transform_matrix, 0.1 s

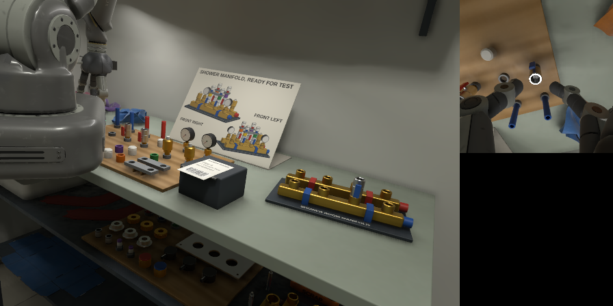R 136 645 108, 0 2 -100, -29 96 2, 41, tips 0 -33 176, 30 125 157, 0 31 178, -30 125 157. Camera 172 -561 330, 36 88 -30, 93 -34 12
matrix: -0.957 -0.289 -0.005 0.136 -0.289 0.957 0.016 0.645 0.000 0.016 -1.000 0.108; gripper: 0.041; thumb: 0.000 -0.033 0.176; index: 0.030 0.125 0.157; middle: 0.000 0.031 0.178; ring: -0.030 0.125 0.157

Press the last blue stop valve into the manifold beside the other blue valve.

matrix: -0.957 -0.290 -0.005 0.136 -0.290 0.957 0.016 0.644 0.000 0.016 -1.000 0.091; index: 0.030 0.125 0.156; ring: -0.030 0.125 0.156
